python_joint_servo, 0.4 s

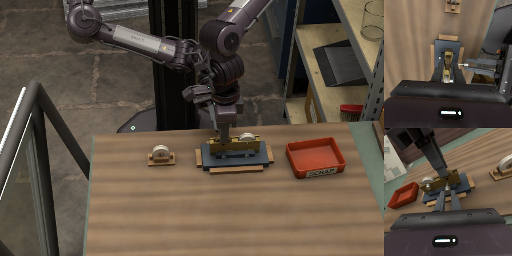R joints 53 -3 -106 80 39 -65 79, 515 210 70, 87 28 -40, 16 -94 -31, 13. L joints 106 29 -122 76 -70 19 56, 579 219 107, 0 0 -100, -98 -17 0, 25. Torso joints 730. Base. Camera 1589 257 1127, -71 -8 -70, -11 99 -1
right.servo_j([0.928, -0.058, -1.842, 1.389, 0.673, -1.135, 1.376])
right.gripper.move(0.013)
left.servo_j([1.845, 0.512, -2.122, 1.319, -1.222, 0.328, 0.975])
left.gripper.move(0.025)
torso.move(0.730)
base.move(0.000, 0.000, 0.000)

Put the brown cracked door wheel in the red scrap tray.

right.servo_j([0.929, -0.058, -1.842, 1.390, 0.674, -1.135, 1.376])
right.gripper.move(0.000)
left.servo_j([1.824, 0.508, -2.124, 1.308, -1.207, 0.319, 0.973])
